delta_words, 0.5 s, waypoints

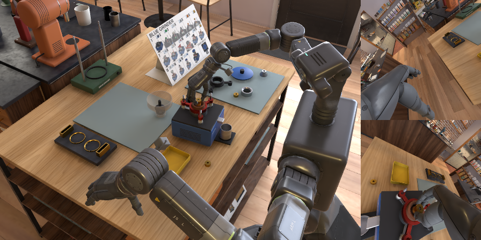R 57 960 1166, 0 100 1, -89 1 -45, 17, tips 16 31 124, 23 63 125, 6 63 125, -10 43 56, -22 42 51. L -168 733 497, 0 100 0, 90 0 -44, 96, tips 15 12 123, 21 -106 124, 4 -106 125, -13 -107 122, -28 -104 102. Base. Camera 1142, -2 68 73, 100 2 0

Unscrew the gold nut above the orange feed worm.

R left 1 away 1 ccw 60 close 15t500515496i499494498m500494497r500500500l500500500 L left 1 down 1 tipaway 0 B500500500
